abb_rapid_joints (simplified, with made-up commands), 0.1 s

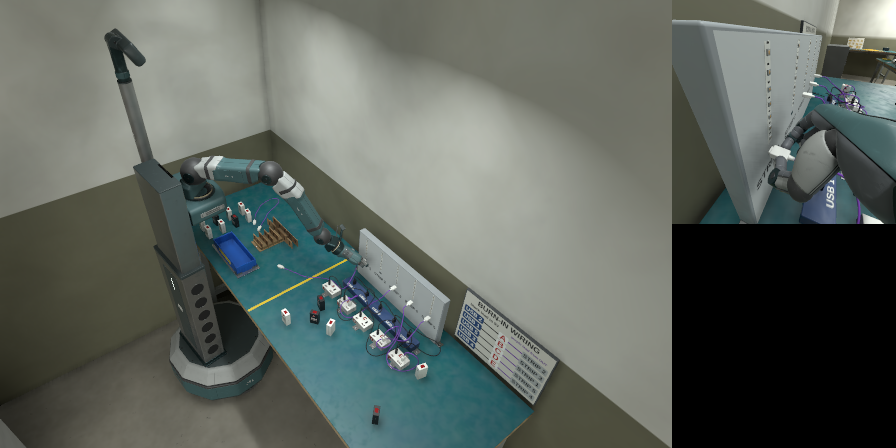R joints 55 76 74 -23 51, 503 -579 112, 62 -7 -78, -7 -100 3, 4, tips 18 33 107, 18 59 109, 6 46 62. Torso joints 819. Base. Camera -604 -1615 1617, 51 57 -65, 75 -66 1
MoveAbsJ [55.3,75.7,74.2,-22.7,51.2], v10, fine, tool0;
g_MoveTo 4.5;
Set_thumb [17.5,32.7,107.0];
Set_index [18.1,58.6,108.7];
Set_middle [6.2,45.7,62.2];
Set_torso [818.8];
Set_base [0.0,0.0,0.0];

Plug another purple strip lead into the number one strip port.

MoveAbsJ [54.9,75.9,73.5,-22.4,51.2], v50, fine, tool0;
g_MoveTo 0.0;
Set_thumb [21.6,59.7,87.9];
Set_index [24.3,32.7,86.8];
Set_middle [6.2,45.6,62.3];
